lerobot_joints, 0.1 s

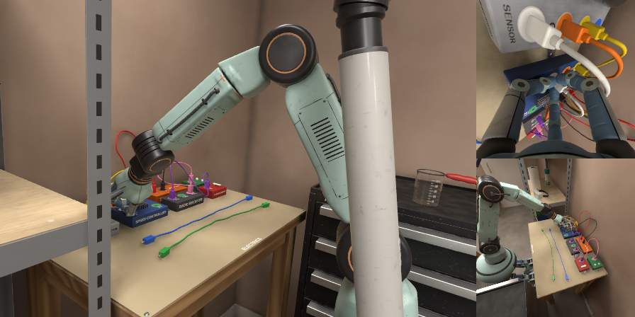R joints -16 12 110 -77 26 104, 581 62 48, 67 -21 -71, 64 -31 70, 6, tips 0 -7 143, 11 3 144, -14 5 146. Torso joints 127. Base. Camera -112 595 356, 53 -83 -19, -83 -55 8
{"j1.pos": -15.6, "j2.pos": 12.3, "j3.pos": 109.6, "j4.pos": -77.1, "j5.pos": 25.6, "j6.pos": 103.9, "grip.pos": 4, "thumb_x.pos": 0.0, "thumb_y.pos": -7.2, "thumb_z.pos": 143.2, "index_x.pos": 10.7, "index_y.pos": 2.7, "index_z.pos": 144.3, "middle_x.pos": -13.9, "middle_y.pos": 4.9, "middle_z.pos": 146.0, "t1.pos": 127.0, "forward.pos": 0.0, "left.pos": 0.0, "turn_left.pos": 0.0}

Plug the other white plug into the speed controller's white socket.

{"j1.pos": -15.6, "j2.pos": 12.4, "j3.pos": 109.5, "j4.pos": -76.9, "j5.pos": 25.6, "j6.pos": 103.7, "grip.pos": 15, "thumb_x.pos": 0.0, "thumb_y.pos": -20.7, "thumb_z.pos": 146.7, "index_x.pos": 17.2, "index_y.pos": 10.3, "index_z.pos": 146.8, "middle_x.pos": -17.5, "middle_y.pos": 10.5, "middle_z.pos": 146.5, "t1.pos": 127.0, "forward.pos": -0.2, "left.pos": 0.1, "turn_left.pos": 0.0}
